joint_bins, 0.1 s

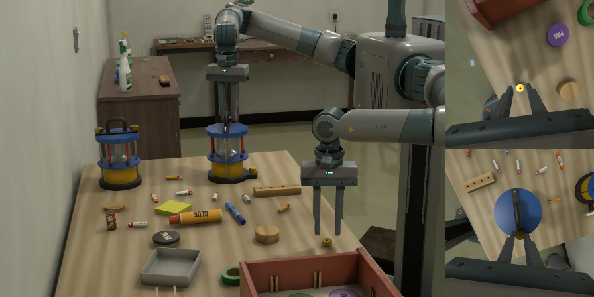R joints 112 38 -102 113 -73 85 19, 540 -167 184, 0 0 -100, 80 -60 0, 25. L joints 91 76 -95 116 88 -86 -71, 486 453 47, 0 0 -100, 93 -36 0, 36. Torso joints 617. Base. Camera 1108 1728 688, -26 -92 -30, -96 28 -3

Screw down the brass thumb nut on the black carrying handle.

129 128 127 128 129 127 145 41 128 128 128 128 128 128 128 73 128 128 128 128
